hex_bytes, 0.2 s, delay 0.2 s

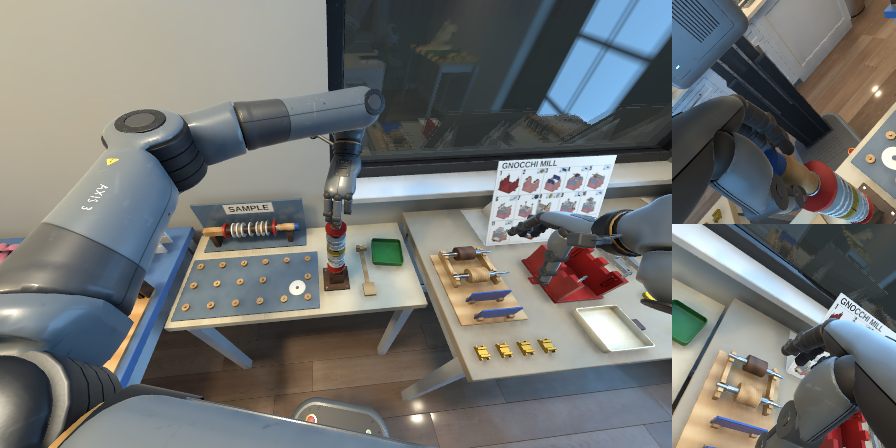R 398 377 269, 0 100 0, 15 0 99, 96, tips 17 -13 122, 29 106 123, 6 107 125, -18 107 121. L 0 388 401, 2 100 0, 18 0 98, 33, tips 17 -22 124, 26 -71 125, 6 -71 124, -13 -40 66. Head 8 47. Camera 715, 0 73 68, 100 0 0

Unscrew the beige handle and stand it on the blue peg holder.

8008018008008008000008008008008008008008008008008008008008068037FE80380180FA6A800800800800800800800800800800800800800800
